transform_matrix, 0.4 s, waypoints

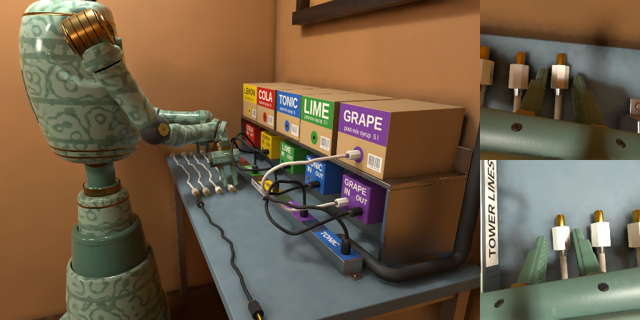R 444 -143 828, 7 -54 -84, -99 -15 1, 31. L 442 350 828, 7 54 -84, 99 -13 0, 31. Base. Camera 130 -1236 1253, 29 91 -28, 95 -31 -1
right matrix: 0.129 -0.989 0.072 0.444 -0.831 -0.147 -0.537 -0.143 0.542 0.010 -0.840 0.828; gripper: 0.031
left matrix: 0.114 0.991 0.069 0.442 0.834 -0.133 0.536 0.350 0.540 -0.004 -0.842 0.828; gripper: 0.031
base: 0.000 0.000 0.000

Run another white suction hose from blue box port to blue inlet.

right matrix: 0.129 -0.989 0.072 0.443 -0.833 -0.148 -0.534 -0.145 0.538 0.009 -0.843 0.817
left matrix: 0.114 0.991 0.071 0.442 0.835 -0.135 0.534 0.351 0.538 -0.001 -0.843 0.817
